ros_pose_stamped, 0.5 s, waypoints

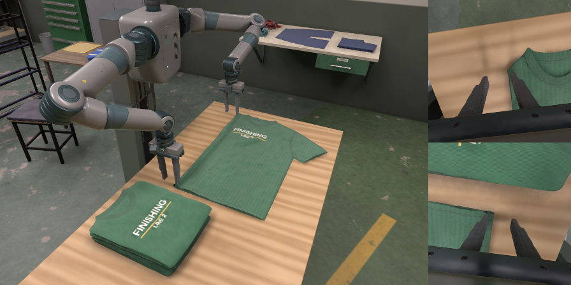R 285 -437 37, 7 -1 -100, -98 16 -7, 50. L 382 181 37, 7 -1 -100, 98 -16 7, 50. Base. Camera 720 -1303 872, -23 79 -57, 96 29 1
right_pose: {position: {x: 0.2852, y: -0.4374, z: 0.0370}, orientation: {x: -0.648, y: 0.761, z: -0.026, w: 0.023}}
right_gripper: {position: 0.0498}
left_pose: {position: {x: 0.3817, y: 0.1813, z: 0.0372}, orientation: {x: 0.762, y: 0.647, z: 0.023, w: 0.026}}
left_gripper: {position: 0.0501}
base: {forward: 0.0000, left: 0.0000, turn_left: 0.000}

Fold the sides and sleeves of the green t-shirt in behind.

right_pose: {position: {x: 0.2971, y: -0.4387, z: 0.0888}, orientation: {x: -0.649, y: 0.761, z: 0.000, w: 0.000}}
right_gripper: {position: 0.0598}
left_pose: {position: {x: 0.3947, y: 0.1791, z: 0.0889}, orientation: {x: 0.761, y: 0.648, z: 0.001, w: -0.001}}
left_gripper: {position: 0.0601}
